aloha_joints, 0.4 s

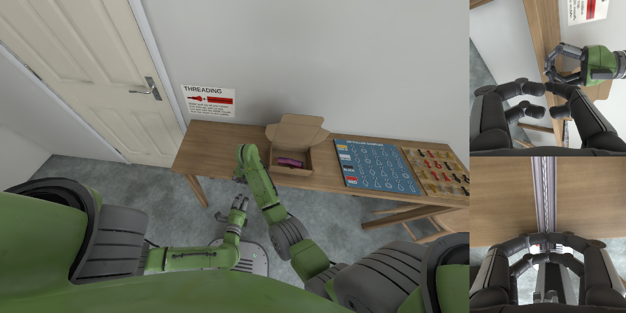R joints -30 -8 46 64 135 125 -102, 451 7 -1, 3 0 -100, -5 -100 0, 0, tips 18 -8 130, 18 6 130, -18 9 131, -18 -9 131. L joints -79 -33 9 102 77 85 64, 353 14 27, 96 -9 -26, 24 -19 95, 0, tips 0 0 146, 18 -11 108, -18 -11 109, -18 12 109. Torso joints 714. Base. Camera 101 10 748, 54 7 -84, 13 -99 0
[-1.385, -0.574, 0.161, 1.774, 1.346, 1.492, 1.111, 0.00, 0.000, 0.000, 0.146, 0.018, -0.011, 0.108, -0.018, -0.011, 0.109, -0.018, 0.012, 0.109, -0.515, -0.132, 0.797, 1.110, 2.361, 2.175, -1.772, 0.00, 0.018, -0.008, 0.130, 0.018, 0.006, 0.130, -0.018, 0.009, 0.131, -0.018, -0.009, 0.131, 0.714, 0.000, 0.000, 0.000]

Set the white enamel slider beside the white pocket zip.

[-1.385, -0.574, 0.161, 1.774, 1.347, 1.492, 1.111, 0.00, 0.000, 0.000, 0.146, 0.018, -0.011, 0.108, -0.018, -0.012, 0.109, -0.018, 0.012, 0.109, -0.506, -0.108, 0.787, 1.094, 2.368, 2.160, -1.778, 0.00, 0.018, -0.007, 0.129, 0.018, 0.005, 0.129, -0.018, 0.005, 0.129, -0.018, -0.005, 0.129, 0.714, 0.000, 0.000, 0.000]
